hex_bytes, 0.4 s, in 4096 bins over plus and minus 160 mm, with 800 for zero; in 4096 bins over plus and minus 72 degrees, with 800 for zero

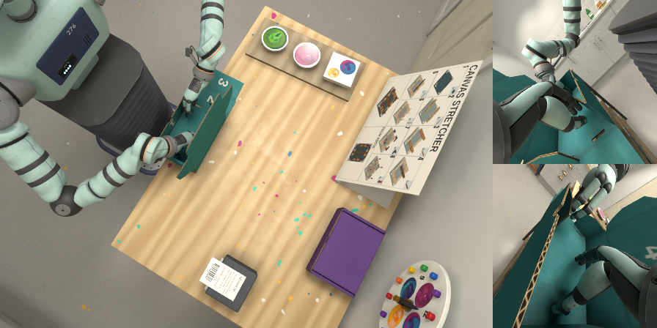R -183 1039 259, 10 99 -11, 79 -1 61, 81, tips 13 -8 103, 18 89 104, 4 90 105. L -175 1006 389, -12 96 -24, 44 27 86, 11, tips 13 -28 104, 17 -51 105, 3 -52 106. Base. Camera 1902, 1 98 19, 100 -1 0

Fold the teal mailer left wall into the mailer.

80080080080080080022980080080080080080080080080077689063B81D7FF800DAF80080080080D7FD80C800800800800800800
